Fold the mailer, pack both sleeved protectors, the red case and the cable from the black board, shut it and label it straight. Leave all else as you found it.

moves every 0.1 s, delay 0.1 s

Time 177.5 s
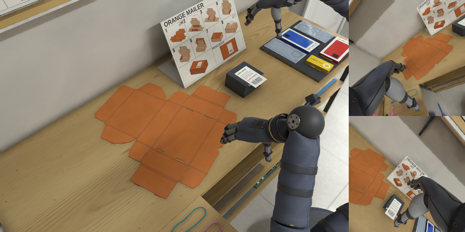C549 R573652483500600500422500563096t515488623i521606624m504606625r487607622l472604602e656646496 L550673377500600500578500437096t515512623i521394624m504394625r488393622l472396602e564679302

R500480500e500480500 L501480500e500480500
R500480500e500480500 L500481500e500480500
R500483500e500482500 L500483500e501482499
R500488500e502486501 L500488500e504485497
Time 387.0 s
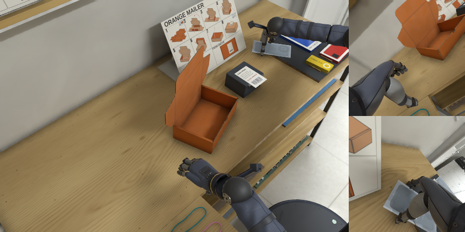C549 R607743574497600502523499597092t515494625i524603625m506599625r490540566l478539560e673683509 L519719378485597519561525424084t515503624i521404625m504404625r487403622l472404607e587690285

R500485500t500520502i499492502m500492500r500500497
R500476500t500521501i499491502m500489500l501501497
R500471499i499491502m500487500r500500497
R500480500i500491502r500500497l500500498
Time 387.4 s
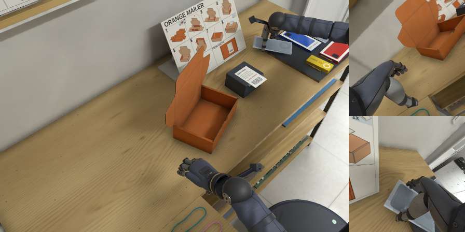C549 R607735574496600502523499597087t515498625i523601626m506600625r490540563l479540557e674681510 L519719378485597519561525424084t515503624i521404625m504404625r487403622l472404607e587690285

R500493500r500500497l500500498
Rr500500497l500500498
hold
R500498500r500501497l500501498
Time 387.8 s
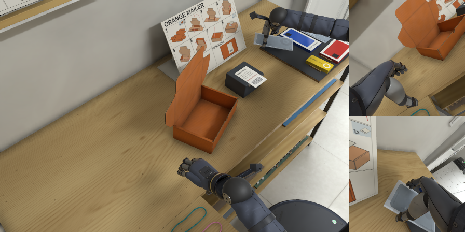C549 R607732574496600502523499597087t515498625i524600626m506599625r491540559l479540554e675679511 L519719378485597519561525424084t515503624i521404625m504404625r487403622l472404607e587690285

R500485500e502492505
R499472497
R492471484501495500500r499501499l500501498
R483477469501490500500
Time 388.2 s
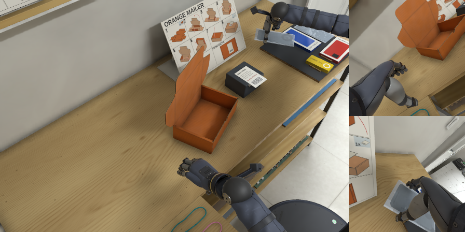C549 R606724573496600502522498597087t515498625i524600626m506599625r491541557l479541552e676676513 L519719378485597519561525424084t515503624i521404625m504404625r487403622l472404607e586690285

R478487459501487499500
R475496454501486499500r500502499
R474501452501486499500
R475501453500486500500e495506497
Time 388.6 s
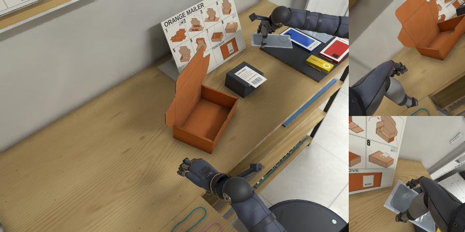C549 R596719554497600504503496600087t515498625i524600626m506599625r490542556l478542551e677677512 L519719378485597519561525424084t515503624i521404625m504404625r487403622l472404607e586690285

R475500453500485500500
R474500453501485500500
R475501453501486500500
R475500452501486500500
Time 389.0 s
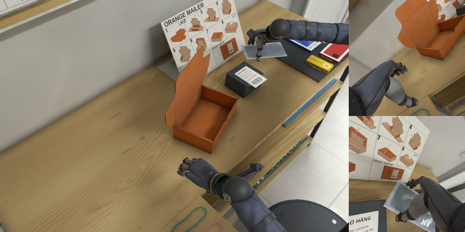C549 R585719534496600505481494598087t515498625i524600626m506599625r490543556l478542551e674681510 L519719378485597519561525424084t515503624i521404625m504404625r487403622l472404607e586690285

R474500453501485500500
R474500453501485499500e480509493
R475500453501486499500e478508493
R475500453501486500500
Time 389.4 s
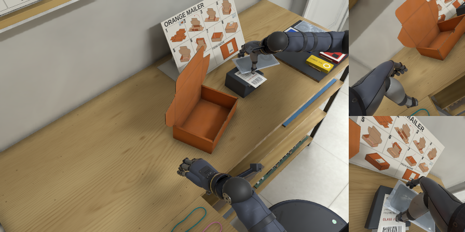C549 R574720513496600506460493591087t515498625i524600626m506599625r490543556l478542551e666686507 L519719378485597519561525424084t515503624i521404625m504404625r487403622l472404607e586690285

R475501453500485500500
R475500453501486500500
R474500453501486500500
R473500454501487500500e471506486
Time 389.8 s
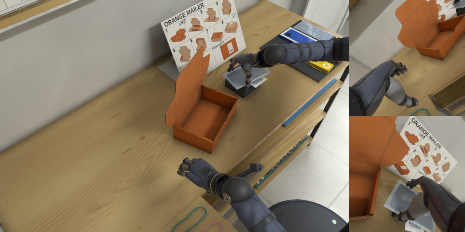C549 R564720492495600507441491580087t515498625i524600626m506599625r490543556l478542551e655690501 L519719378485597519561525424084t515503624i521404625m504404625r487403622l472404607e586690285

R472501455500488500500e469504485
R470501456500489501500e469504482
R469501456500489501500
R469501457500489501500
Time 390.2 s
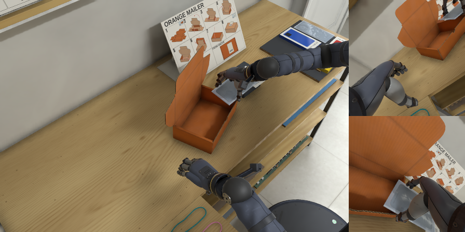C549 R551720472493600506427491568087t515498625i524600626m506599625r490543556l478542551e642693494 L519719378485597519561525424084t515503624i521404625m504404625r487403622l472404607e586690285

R469501458500490501500
R469503459501490501500
R468508464500490500500e473497478
R469515471499490499500e477496481
